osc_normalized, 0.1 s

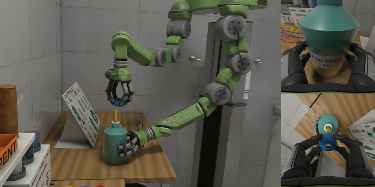R 565 88 1049, 0 0 -100, 50 -86 0, 25, tips 19 -20 145, 18 21 145, -18 21 145, -18 -21 145. L 579 99 849, 98 2 -21, 2 -100 0, 92, tips 18 54 147, 18 -53 147, -18 -53 147, -18 55 147. Base. Camera 991 1092 1308, -46 -87 -20, -89 46 5

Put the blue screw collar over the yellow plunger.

[0.033, 0.019, -0.062, 0.000, 0.000, 0.000, 0.85, 0.000, 0.000, 0.000, 0.000, 0.000, 0.000, 0.000, 0.000, 0.000, 0.000, 0.000, 0.000, 0.000, 0.000, 0.000, 0.000, 0.000, 0.000, -0.22, 0.000, 0.000, 0.000, 0.000, 0.000, 0.000, 0.000, 0.000, 0.000, 0.000, 0.000, 0.000, 0.000, 0.000, 0.000]
